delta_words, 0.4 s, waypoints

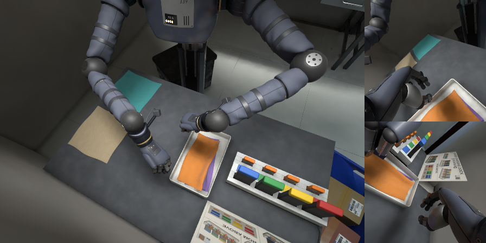R -132 737 210, -15 97 -21, 81 0 -59, 18, tips 15 30 124, 24 64 125, 6 63 125, -10 40 66, -21 39 60. L 1 736 367, 0 100 0, 80 0 -59, 18, tips 15 -30 124, 24 -64 125, 6 -63 125, -10 -40 66, -21 -39 59. Base. Camera 891, -5 88 48, 100 6 0

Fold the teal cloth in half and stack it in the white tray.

R right 1t500499500i500500500m500500500r500500499l500500500 L right 1 open 1t500501500i500500500m500500500r500500500l500500500 B500500441
